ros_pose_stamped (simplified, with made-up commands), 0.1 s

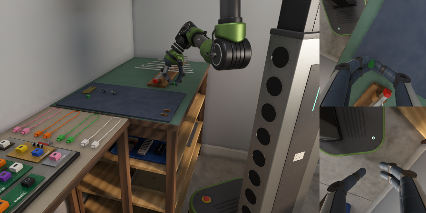R 102 -221 554, 12 0 -99, 99 0 12, 30, tips 0 -24 146, 12 23 147, -12 23 147. L 333 263 878, 0 0 -100, 20 98 1, 5, tips 0 11 145, 12 -12 146, -12 -11 146. Base. Camera -659 724 1260, 84 -33 -42, -37 -93 0
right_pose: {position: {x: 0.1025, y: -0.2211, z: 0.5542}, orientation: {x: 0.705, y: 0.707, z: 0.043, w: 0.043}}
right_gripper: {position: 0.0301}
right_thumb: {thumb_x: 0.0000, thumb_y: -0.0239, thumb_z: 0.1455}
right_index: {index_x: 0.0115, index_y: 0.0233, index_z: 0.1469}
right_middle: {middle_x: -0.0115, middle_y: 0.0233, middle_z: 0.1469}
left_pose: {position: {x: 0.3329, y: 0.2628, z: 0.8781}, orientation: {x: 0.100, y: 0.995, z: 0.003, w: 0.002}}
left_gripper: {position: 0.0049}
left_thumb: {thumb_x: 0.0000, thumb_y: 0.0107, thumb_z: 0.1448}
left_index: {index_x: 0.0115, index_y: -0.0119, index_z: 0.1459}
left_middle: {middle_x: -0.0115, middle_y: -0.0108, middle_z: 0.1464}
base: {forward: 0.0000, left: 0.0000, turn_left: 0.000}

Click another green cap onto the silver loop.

right_pose: {position: {x: 0.1027, y: -0.2211, z: 0.5542}, orientation: {x: 0.705, y: 0.707, z: 0.043, w: 0.042}}
right_gripper: {position: 0.0300}
right_thumb: {thumb_x: 0.0000, thumb_y: -0.0244, thumb_z: 0.1462}
left_pose: {position: {x: 0.3854, y: 0.2472, z: 0.9120}, orientation: {x: 0.101, y: 0.995, z: 0.003, w: 0.000}}
left_gripper: {position: 0.0000}
left_thumb: {thumb_x: 0.0000, thumb_y: 0.0038, thumb_z: 0.1421}
left_index: {index_x: 0.0115, index_y: -0.0064, index_z: 0.1436}
left_middle: {middle_x: -0.0115, middle_y: -0.0047, middle_z: 0.1442}
